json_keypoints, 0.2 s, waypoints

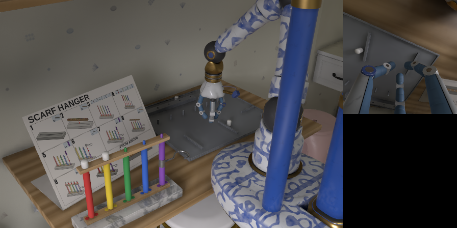R 398 -38 109, -1 2 -100, 12 99 1, 24, tips 0 -20 147, 17 10 147, -17 10 147. Base. Camera -531 822 834, 70 -51 -49, -59 -81 0
{"arm": {"points": [399.1, -39.5, 229.4, 394.9, -59.3, 109.1, 400.3, -15.7, 109.7], "thumb": [0.0, -19.9, 146.9], "index": [17.2, 10.0, 146.5], "middle": [-17.4, 10.0, 146.9]}, "base": [0.0, 0.0, 0.000]}

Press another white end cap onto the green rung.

{"arm": {"points": [413.4, -89.6, 210.7, 411.1, -111.2, 90.6, 414.6, -67.4, 90.7], "thumb": [0.0, -19.9, 146.5], "index": [17.1, 10.0, 146.2], "middle": [-17.2, 10.0, 146.6]}, "base": [0.0, 0.1, 0.000]}
